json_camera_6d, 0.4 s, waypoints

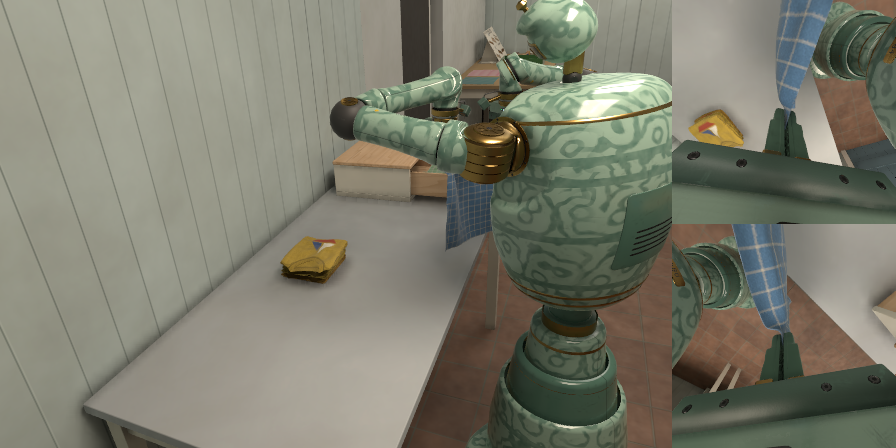R 492 -225 1435, 9 90 43, -49 -33 81, 2. L 284 -156 1337, 4 91 41, 46 35 -82, 2. Base. Camera 1558, -9 -90 -43
{"right": {"position": [0.492, -0.225, 1.435], "rotation": [-0.868, 0.282, -0.409, -0.489, -0.334, 0.806], "gripper": 0.002}, "left": {"position": [0.284, -0.156, 1.337], "rotation": [0.886, -0.227, 0.405, 0.462, 0.347, -0.816], "gripper": 0.002}, "base": [0.000, 0.000, 0.000]}

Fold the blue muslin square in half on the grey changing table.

{"right": {"position": [0.492, -0.225, 1.435], "rotation": [-0.868, 0.282, -0.409, -0.489, -0.334, 0.806], "gripper": 0.005}, "left": {"position": [0.284, -0.156, 1.338], "rotation": [0.886, -0.227, 0.405, 0.462, 0.346, -0.816], "gripper": 0.005}, "base": [0.000, 0.000, 0.000]}
